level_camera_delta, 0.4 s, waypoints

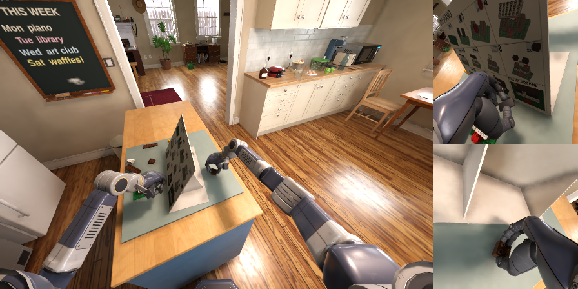R -15 653 517, 0 100 0, -94 0 33, 25, tips 15 26 124, 23 66 125, 6 67 125, -9 40 63, -21 39 57. L -255 581 348, 0 100 -1, -38 -1 -93, 5, tips 17 -32 106, 18 -59 108, 6 -44 66, -10 -42 59, -21 -41 53. Base. Camera 1554, 0 66 75, 100 0 0

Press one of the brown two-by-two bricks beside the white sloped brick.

R499458500500500500485t505541480i497477491m499480491r500500496l501501497 L501500499500500500498t500499499i500503498m500500500r500500499l500500500 B500500500
